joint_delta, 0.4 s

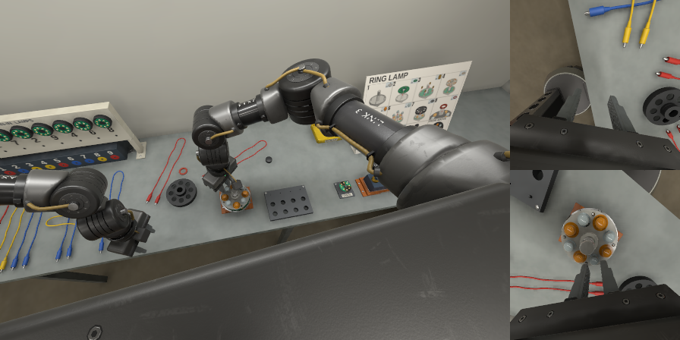R joints 75 -3 -109 80 -69 -11 132, 457 1 872, 0 0 -100, -65 76 0, 21. L joints 79 37 -125 124 -58 -29 54, 337 265 875, 0 0 -100, 89 -45 0, 49. Torso joints 866. Base. Head -15 60. Camera 114 -17 1545, 48 -13 -87, -26 -97 0

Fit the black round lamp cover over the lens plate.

R540548507587485512448527 L520429540394485590494503 B500500500
